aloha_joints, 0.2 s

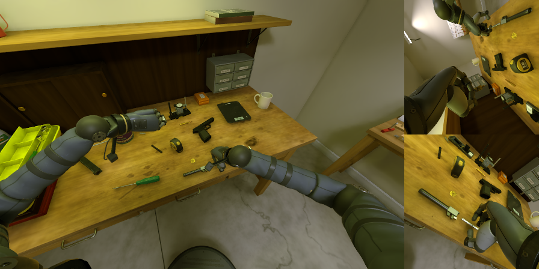R joints 48 33 -71 110 28 -69 48, 496 -45 35, 0 0 -100, 90 43 0, 12, tips 17 28 106, 18 66 108, 6 43 74, -10 40 66, -21 39 60. L joints 27 58 -25 124 61 -43 -69, 560 209 248, 91 2 -42, 0 100 6, 0, tips 18 -37 107, 19 -51 108, 7 -45 63, -10 -43 56, -22 -41 51. Torso joints 802. Head 3 46. Camera 130 4 615, 69 4 -72, 5 -100 0
[0.472, 1.014, -0.431, 2.171, 1.063, -0.742, -1.203, 0.00, 0.018, -0.037, 0.107, 0.019, -0.051, 0.108, 0.007, -0.045, 0.063, -0.010, -0.043, 0.056, -0.022, -0.041, 0.051, 0.830, 0.576, -1.247, 1.926, 0.496, -1.207, 0.836, 0.12, 0.017, 0.028, 0.106, 0.018, 0.066, 0.108, 0.006, 0.043, 0.074, -0.010, 0.040, 0.066, -0.021, 0.039, 0.060, 0.802, 0.054, 0.804]

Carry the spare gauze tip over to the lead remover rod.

[0.528, 0.999, -0.430, 2.220, 0.786, -0.993, -0.963, 0.00, 0.019, -0.042, 0.105, 0.020, -0.047, 0.105, 0.007, -0.045, 0.062, -0.010, -0.043, 0.056, -0.022, -0.041, 0.052, 0.827, 0.575, -1.244, 1.877, 0.500, -1.169, 0.818, 0.12, 0.017, 0.027, 0.107, 0.017, 0.067, 0.108, 0.007, 0.043, 0.074, -0.010, 0.040, 0.065, -0.021, 0.039, 0.060, 0.802, 0.055, 0.804]
